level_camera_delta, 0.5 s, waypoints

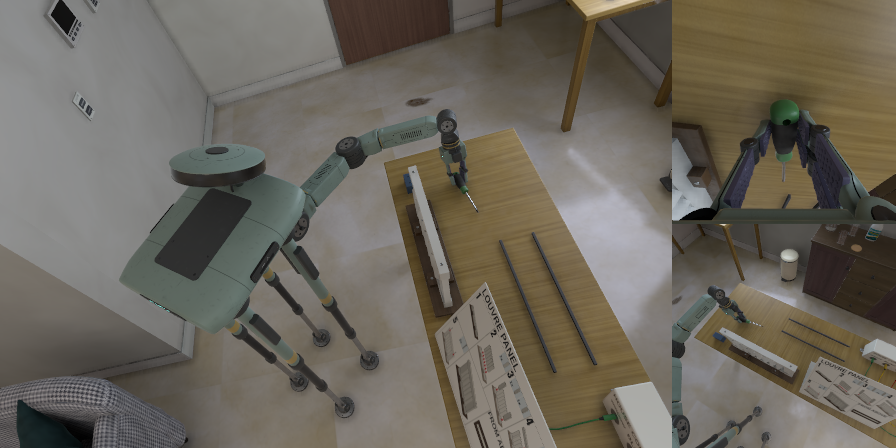R 130 1330 1097, 8 96 -28, 96 0 27, 32. Base. Camera 2170, -21 79 58, 97 26 0

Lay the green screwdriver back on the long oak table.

R500510500500500500468 B500500500
